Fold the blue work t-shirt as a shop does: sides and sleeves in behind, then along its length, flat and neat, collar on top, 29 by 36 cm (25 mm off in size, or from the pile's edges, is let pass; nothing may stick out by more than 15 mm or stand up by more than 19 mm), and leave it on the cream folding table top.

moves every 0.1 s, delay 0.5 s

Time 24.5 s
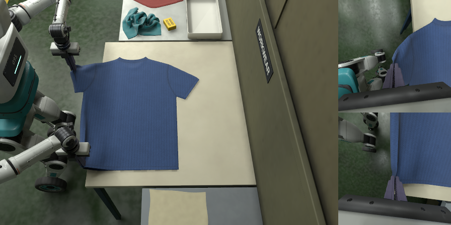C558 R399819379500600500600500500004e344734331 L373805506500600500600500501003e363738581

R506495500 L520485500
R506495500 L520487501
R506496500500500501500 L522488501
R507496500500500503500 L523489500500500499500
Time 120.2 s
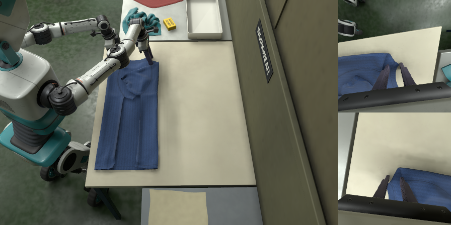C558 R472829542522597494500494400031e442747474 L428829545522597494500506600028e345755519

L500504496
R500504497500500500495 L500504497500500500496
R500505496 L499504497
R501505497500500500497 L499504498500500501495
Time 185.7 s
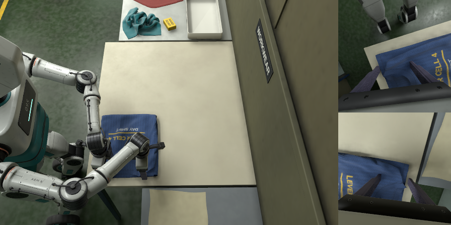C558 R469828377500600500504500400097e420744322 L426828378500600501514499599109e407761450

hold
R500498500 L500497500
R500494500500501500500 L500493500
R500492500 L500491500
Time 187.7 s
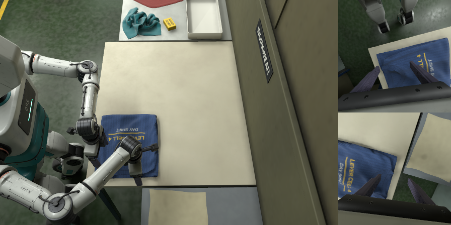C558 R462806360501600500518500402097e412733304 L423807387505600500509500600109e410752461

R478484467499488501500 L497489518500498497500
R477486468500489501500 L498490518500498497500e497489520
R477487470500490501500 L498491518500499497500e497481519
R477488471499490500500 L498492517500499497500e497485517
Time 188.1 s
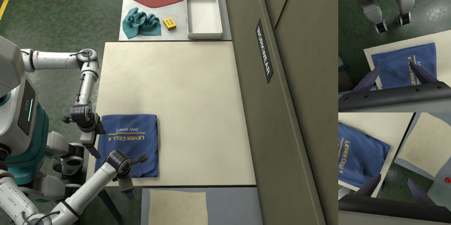C558 R454798344501600501533500406097e401731289 L421801396510600500505500600109e410746471

R477490472499490501500 L498494516500498498500e496492514
R478490474500491501500 L498493514500498498500e497496513
R479492476500492501500 L498495513500499497500e496498512
R481493479500493500500 L499496512
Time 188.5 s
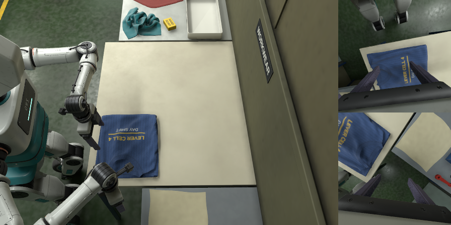C558 R444791330501600501549500413097e389730279 L420796404515599500503500600109e409740479

R484493482499494501500 L500497510501499499500
R490496490 L500498506501499499500
hold
R500500500500500500500
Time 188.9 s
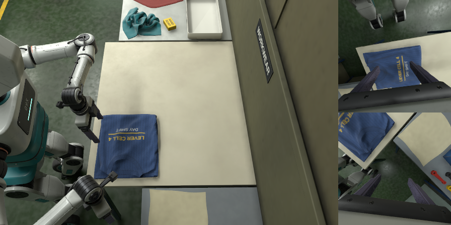C558 R434787318501600500561500420097e376732271 L419794411519598499500500600109e407738485

hold
R500501501500500500495 L499500500500501500497
R499503507500502500500 L500502502500504501500
R497506513500503500489 L501504505501507501500
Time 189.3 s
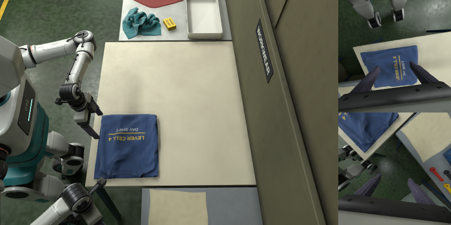C558 R430785314500600500565500424097e371734269 L419793413521598500500500600109e406738488

R496508518500504500500 L501505507501509501495
R495509520500505500493 L501506507501511501490
R495510521500506500500 L501507508502512502500
R494511523500506500492 L501508508502513502493
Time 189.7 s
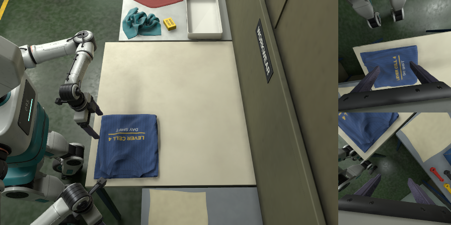C558 R429786315500600500564500423093e371734269 L419793414521598500502500600106e406738488

R494512523501506500500e510497505 L501508508502514502500
R494512524501506500491e511494506 L501508509502515501494
R495512525500507500500e514498506 L501509509502516501500
R494513525500508500491e516501508 L502509509502516502492
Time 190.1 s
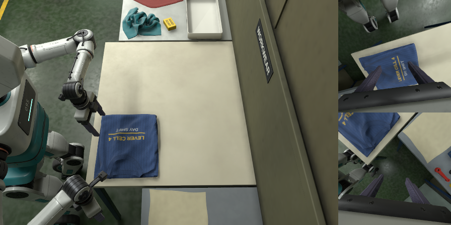C558 R428790323500600499558499419079e375734271 L420796417518598499518498598096e405740492

R494514524501508500500e514500508 L502510509502517502500
R494514524501507500490e514499508 L502511509502517502493
R495514523500507500500 L501510509502517502500
R495515523500508500490 L502510509503518502493
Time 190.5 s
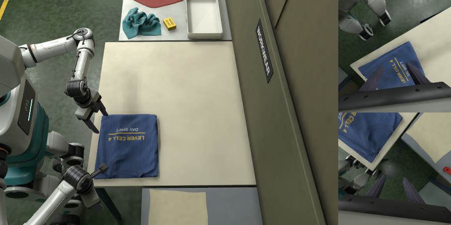C558 R425795334500600499550499413062e381732274 L420799421516599498540495592083e403741496

R494515522501508500500 L502511508503518502500
R495514520501508500491 L502511508503518502492
R495515518500508500500 L501511508502518502500
R496515517500508500491 L501512507502518502493
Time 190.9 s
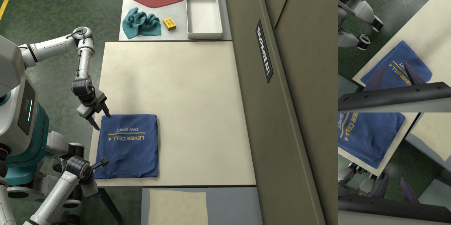C558 R423801344500600499539499408043e388732278 L421804425512599497562495578068e401743500

R496514516501508500500 L501512507502518502500
R496514514501508500497 L502511506502517502500
R496514513500507500500 L502510506502515502500
R497513512500506500497 L501511506501514502497
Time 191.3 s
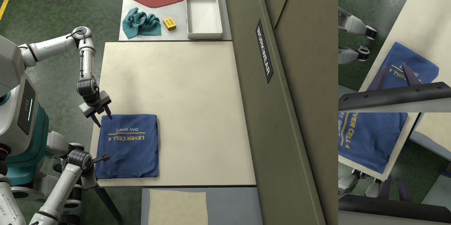C558 R420808353500600499528499404024e395734283 L422809428508600499582494558053e399745502

R498512510500505500500 L501511505500512501500
R498512509500505500500 L501510504500511501500
R498511508500505500500e507502508 L501510504500511501500
R498510507501505499500 L501510504500510501497
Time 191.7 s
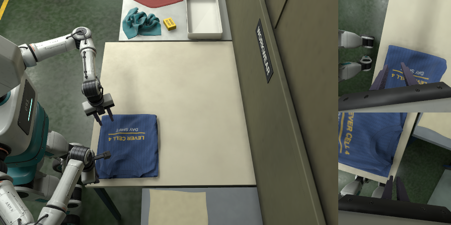C558 R419814359500600500516500401012e400736288 L422814431505600500594496535046e398747503

R498509506501504499500 L501508503501509501500e500498501
R498509505500503500503 L501507502501509501500e501498499
R499509503500503500503 L501507502500508501500
R500507503500503500503 L501507502500506501500
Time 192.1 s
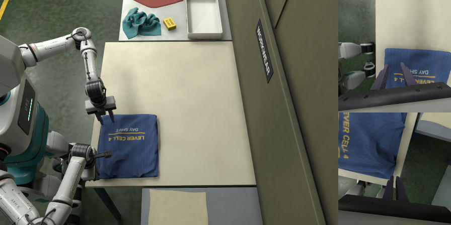C558 R418819363499600499508499400009e404738291 L423818433502600500598498517043e397749505

R500504502500502500503 L501504501500504501500
R500501501500501500497 L500501500
hold
hold
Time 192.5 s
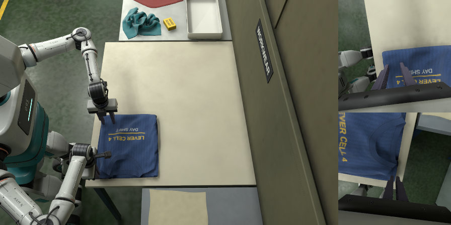C558 R417823366500600500503500400009e405740293 L423822434501600500600499504040e397749505

hold
hold
hold
R500501500 L500501500
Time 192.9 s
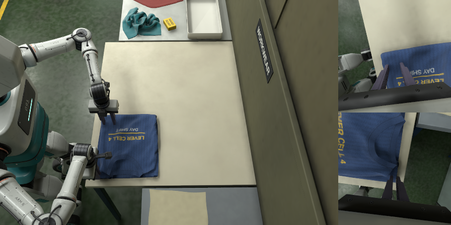C558 R417824366500600500500500400012e406740294 L423823434500600500600500500040e397750505

R500502500 L500502500
R499504501 L500503500
R499505501 L500503500
R500505501 L500503500
R500505501 L500504500
R500505501 L500504500500500500497
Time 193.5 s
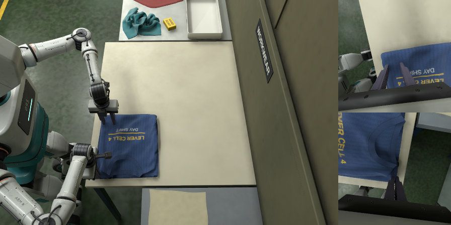C558 R417824366500600500501500400004e406740294 L423823434500600500600500500040e397750505

R500505501 L500504500
R500505501500500500497 L500503500
R500504501 L500503500500500500509
R500503501
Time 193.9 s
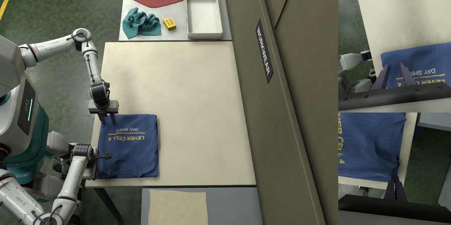C558 R417827367500600500501500400004e406742295 L423824434500600500600500500040e397751505

R500502501500500500509 L500501500
R500501500
hold
hold
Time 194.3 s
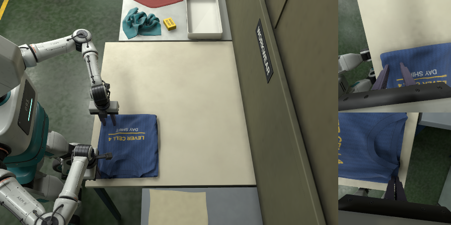C558 R417829367500600500501500400004e407743295 L423826434500600500600500500037e397752504

hold
hold
hold
hold
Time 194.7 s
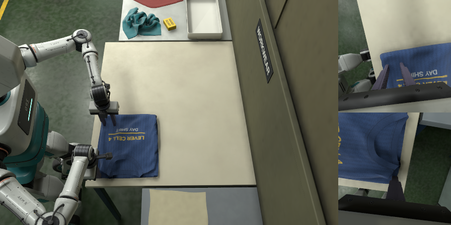C558 R417829367500600500501500400002e407743295 L423826435500600500600500500039e397752504

R500502500 L500501500
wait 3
L500500501
L500500502
L501500503
L501500504
L500500504
L500501505
L500501505
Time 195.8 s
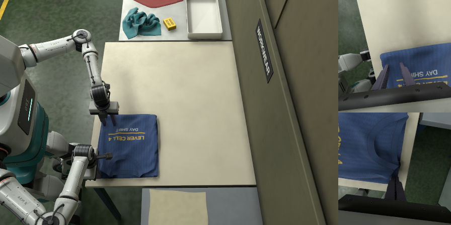C558 R417829367500600500501500400002e407743295 L423826435500600500600500500039e397752505

L500500505
L500500505
L500500505
L500501505
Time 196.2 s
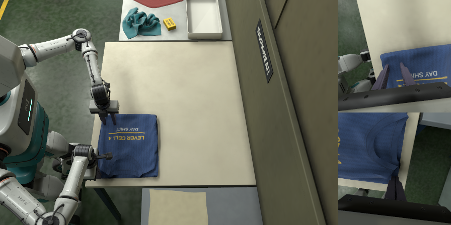C558 R417829367500600500501500400002e407743295 L423826436500600500600500500039e396752506

L500500504
L500500503
hold
hold
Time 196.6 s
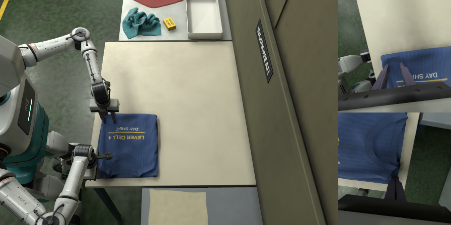C558 R417829367500600500501500400002e407743295 L423826439500600500600500500039e395751508

hold
L500497500
L500494500
L500492501
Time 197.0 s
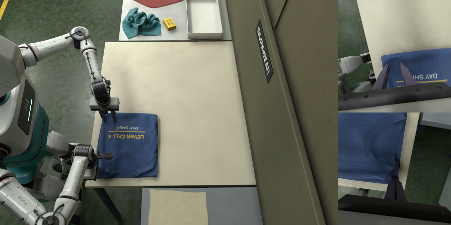C558 R417829367500600500501500400002e407743295 L423826440500600500600500500039e394751509

L500491502
L501491504
L501493506
L501495508
L501497510
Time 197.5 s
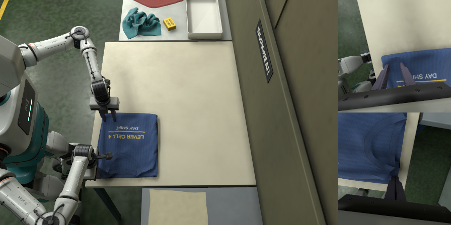C558 R417829367500600500501500400002e407743295 L423825440500600500600500500039e394750509

L501501511
L501505511
L500507508
L500507504
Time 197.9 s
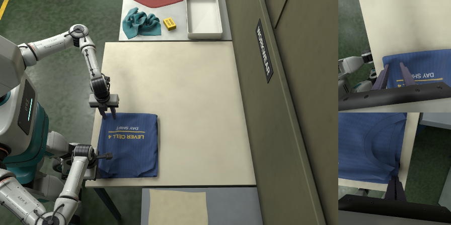C558 R417829367500600500501500400002e407743295 L423821442500600500600500500039e393749511

L501508501
L501508501
L501507500
L501506500
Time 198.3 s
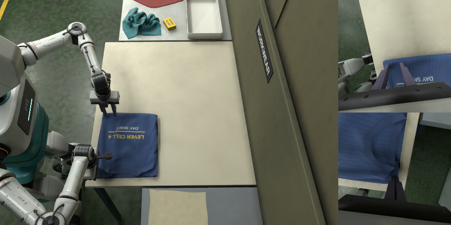C558 R417829367500600500501500400002e407743295 L424822447500600500600500500039e390749514

L500504500
L500502500
hold
hold
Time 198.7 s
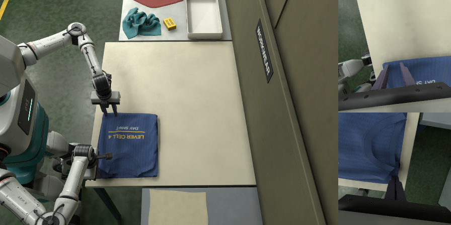C558 R417829367500600500501500400002e407743295 L424825448500600500600500500039e390751514

R500497499 L500497500
R500492499 L500493500
R500488499 L501490500
R501486499 L502489499
R502486499 L503489499
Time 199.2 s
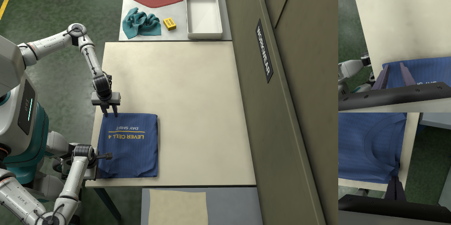C558 R417829367500600500501500400002e407743295 L424827448500600500600500500039e390751514

R503488499 L505490499
R505490499 L507492499
R510491499 L509493498e506493494
R522492499 L516494495
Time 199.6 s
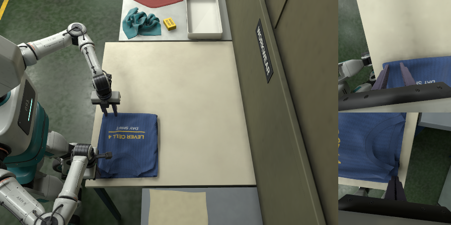C558 R417825367500600500501500400003e406741294 L424824448500600500600500500039e390750514

R534493499e504492505 L524494493
R544494499 L531495491
R550495500 L535496490
R550497500 L535498490
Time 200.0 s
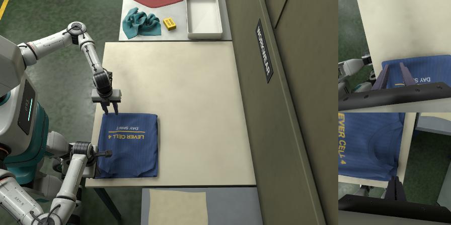C558 R419820367500600500501500400003e406739294 L427819447500600500600500500039e392747513

R548499501 L534499490
R548501502 L533500490
R549502502 L532501491
R547504503 L531503491
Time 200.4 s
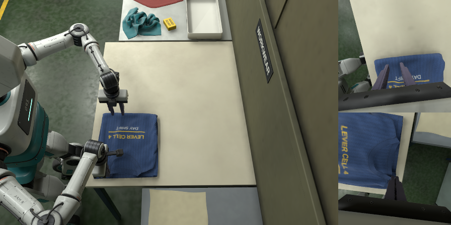C558 R435817366500600500501500400003e409737298 L438817444499600500600501500039e398746505

R543505504 L529504491
R536505504 L525505493
R528505503 L520505495
R519506502 L514505496
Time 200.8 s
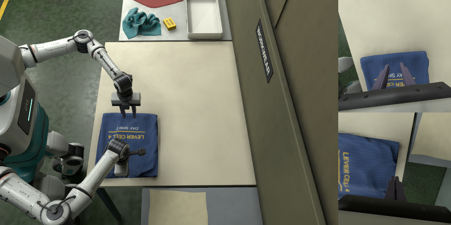C558 R456817367499600500501500400003e415738307 L452817439499600500600501500039e404747494

R512507502 L510505497
R507508502 L507506499
R505509501 L505507500
R504508500 L503507499
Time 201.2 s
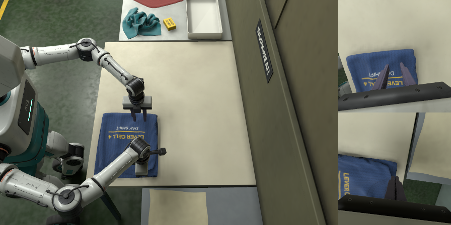C558 R473819368499600500501500400003e419741319 L464819436499600500600501500039e407747483

R502507500 L502505499
L501503500
R500502501
hold
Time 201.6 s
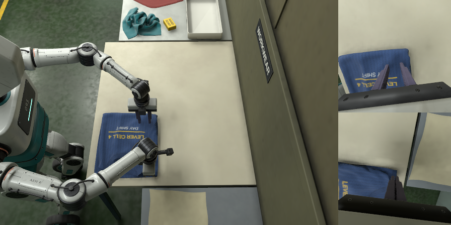C558 R478822369500600500501500400003e420743323 L468821435499600500600501500039e408749479

R500500500
hold
R500501500 L500501500
R500503500 L500502500
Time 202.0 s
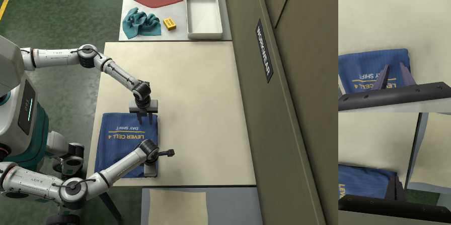C558 R479824369500600500501500400003e420744323 L469823435500600500600500500039e408749478

R500505501 L500503500
R500505501 L500503500
R500505501 L500504499
R500506501 L500504499e500499499
R500506501 L500504499e500499499
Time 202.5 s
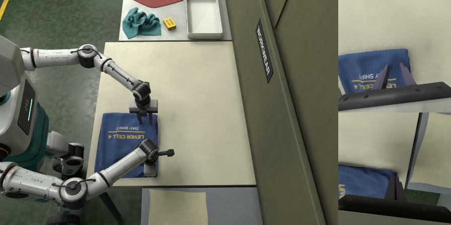C558 R479825369500600500501500400003e420744323 L469823435500600500600500500039e408750478

R500505500 L500504500
R500504500 L500504499
R500504500 L500503500
hold
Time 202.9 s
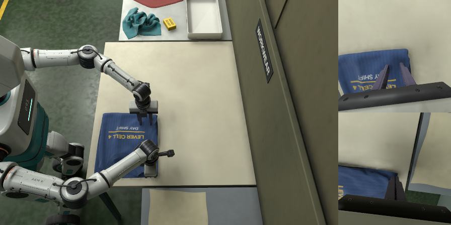C558 R479827369500600500501500400003e420745324 L469825434500600500600500500039e408750478

L500501500
hold
hold
hold
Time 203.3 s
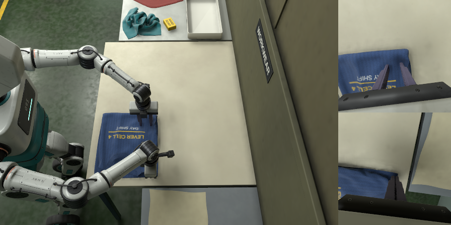C558 R479829369500600500501500400003e420746325 L469826434500600500600500500039e408750478

hold
R500502500
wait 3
L500501501
L500501502
R500502499 L500500503
L500500503
R500502498 L501500504
L501501505
R500502497 L500501505
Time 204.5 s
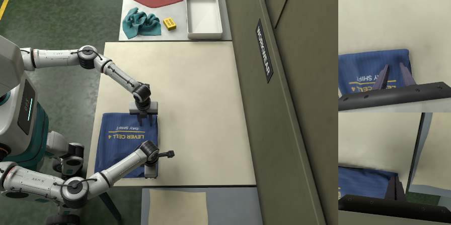C558 R479829369500600500501500400003e420746325 L469826435500600500600500500039e408751478

L500501505
R500502497 L500500505
L500500505
R500502497 L500500504
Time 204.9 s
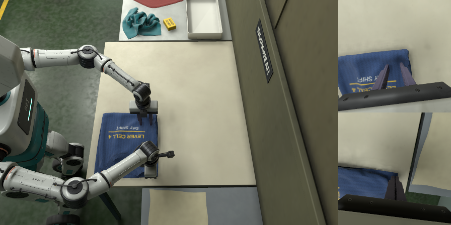C558 R479829369500600500501500400003e420746324 L469826436500600500600500500039e408751479

L501500504
hold
L500501501
hold
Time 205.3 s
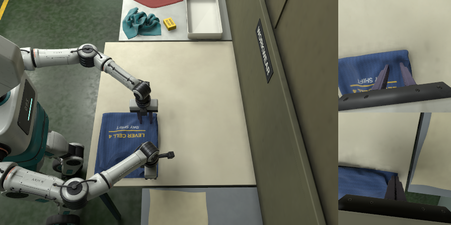C558 R479829368500600500501500400003e420746324 L469826438500600500600500500039e407751481

hold
L500497500
L500494500
L501492501
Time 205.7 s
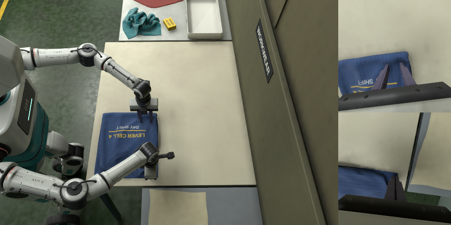C558 R479829368500600500501500400003e420746323 L469826439500600500600500500039e407751481

L501491502
L500491504
L500492506
L500494509
L500496512
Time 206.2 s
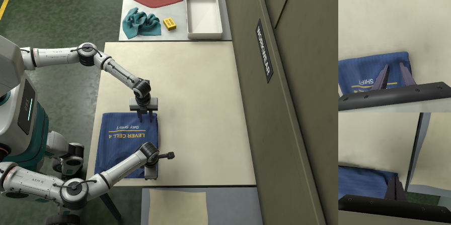C558 R479829368500600500501500400003e420746323 L469825439500600500600500500039e407750482

L500501513
L501505512
L501508509
L501508504
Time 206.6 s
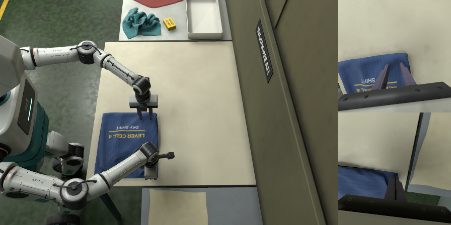C558 R479829368500600500501500400003e420746323 L469821442500600500600500500039e407748484

L500508502
L500508501e499501501
L500508500
L501507500
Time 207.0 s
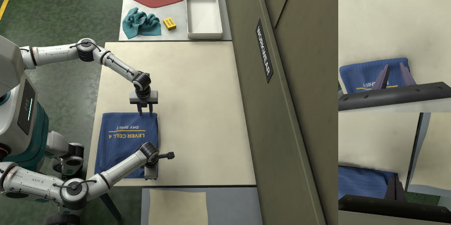C558 R479829368500600500501500400003e420746323 L469822447500600500600500500039e406749487

hold
L500502500
hold
hold
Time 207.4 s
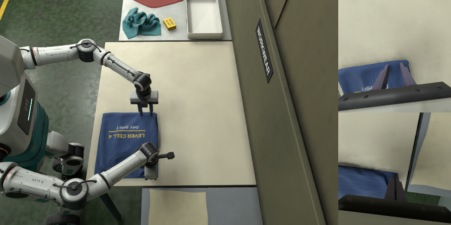C558 R479829368500600500501500400003e420746323 L469825448500600500600500500039e406750487

hold
hold
L499501500
hold
L500502500
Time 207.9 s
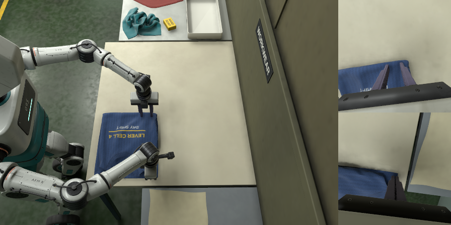C558 R479829368500600500501500400003e420746323 L469827448500600500600500500039e406750487

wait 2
L500496500
L499492500
L499489500
L498489500
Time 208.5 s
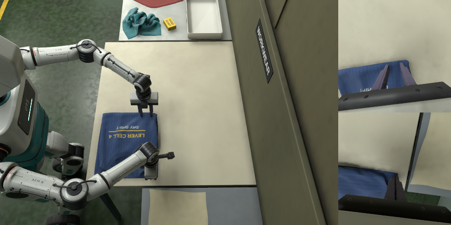C558 R479829368500600500501500400003e420746323 L469827448500600500600500500039e406751487

L494490500
L489491500
L482493499
L475495499e491494521
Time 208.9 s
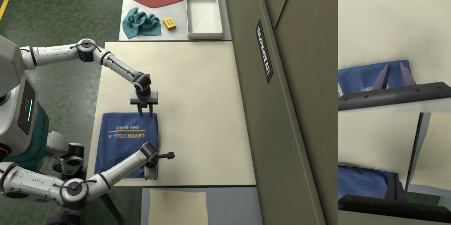C558 R479829368500600500501500400003e420746323 L468824448500600500600500500039e406749488

L471498500e490495522
Re500497500 L471501501e489501520
L473505501e490503517
L477508500
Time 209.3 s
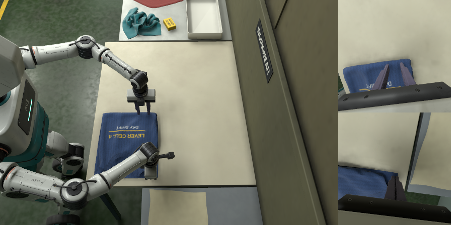C558 R479829368500600500501500400003e420746323 L464820448500600500600500500039e404748493

L485509500
L493509500
L497509500
L498509500500500500500
